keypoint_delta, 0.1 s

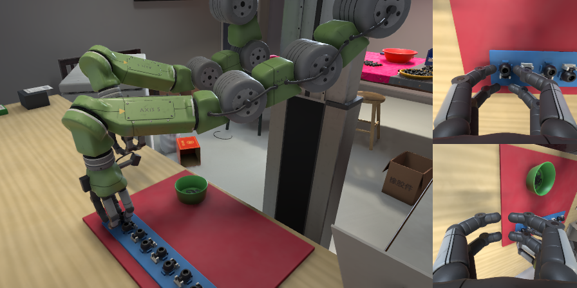R -231 398 733, 32 90 -30, 64 -44 -63, 10, tips 19 -13 131, 18 13 130, -18 13 131, -18 -13 130. L -237 474 557, 4 100 4, 69 0 -72, 27, tips 18 21 146, 18 -22 147, -18 -15 145, -18 15 144. Base. Camera 508, 0 45 89, 100 0 0

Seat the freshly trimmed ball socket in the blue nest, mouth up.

R500500500500500500500500500t500500500i500500500m500499500r500500500 L501494499502500497495500503t500503501i500499500m500493502r500508502 B500500500
